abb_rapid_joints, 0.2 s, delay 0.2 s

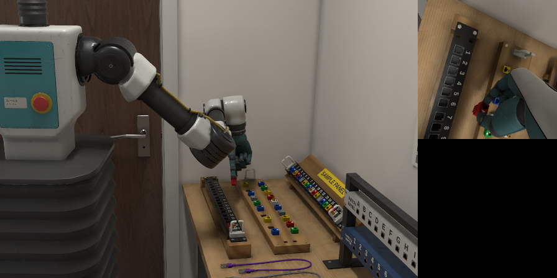R joints 7 46 93 39 -98 12, 344 -495 101, -58 2 -81, 79 -21 -57, 5, tips 15 33 124, 15 62 125, 7 45 63, -10 42 56, -22 42 51. Torso joints 444. Base. Camera -1207 -419 677, 96 0 -28, 1 -100 1
MoveAbsJ [6.6,45.5,93.4,39.2,-98.3,12.1], vmax, fine, tool0;
g_MoveTo 5.2;
Set_thumb [15.2,33.3,124.1];
Set_index [15.3,62.3,125.2];
Set_middle [6.7,44.6,62.7];
Set_ring [-10.0,42.5,55.6];
Set_little [-21.8,41.8,50.9];
Set_torso [443.8];
Set_base [0.0,0.0,0.0];

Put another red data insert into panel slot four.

MoveAbsJ [8.8,47.6,90.5,59.5,-100.6,-31.2], vmax, fine, tool0;
g_MoveTo 0.0;
Set_thumb [16.9,44.9,121.0];
Set_index [17.3,52.0,121.7];
Set_middle [6.6,44.7,62.7];
Set_ring [-10.5,42.1,55.8];
Set_little [-21.3,41.3,51.6];
